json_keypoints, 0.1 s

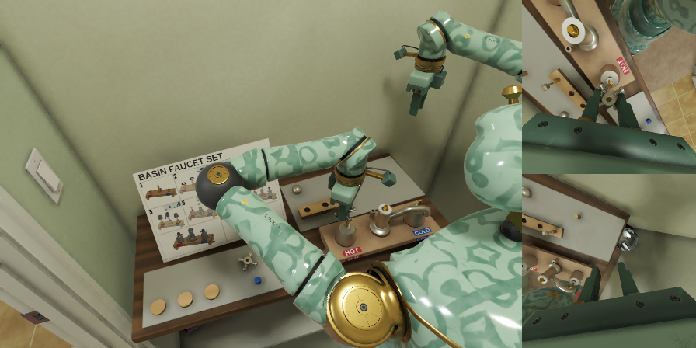R 565 -173 1140, 0 -1 -100, 59 -81 1, 32. L 366 119 1023, 0 0 -100, -72 69 0, 29. Base. Camera -97 381 1675, 71 -9 -70, -23 -97 -10
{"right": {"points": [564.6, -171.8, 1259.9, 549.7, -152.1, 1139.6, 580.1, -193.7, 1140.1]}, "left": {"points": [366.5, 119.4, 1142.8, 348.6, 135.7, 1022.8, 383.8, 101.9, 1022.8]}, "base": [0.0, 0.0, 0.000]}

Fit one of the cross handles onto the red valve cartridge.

{"left": {"points": [362.1, 115.0, 1137.3, 347.1, 128.5, 1017.3, 376.4, 100.3, 1017.3]}}
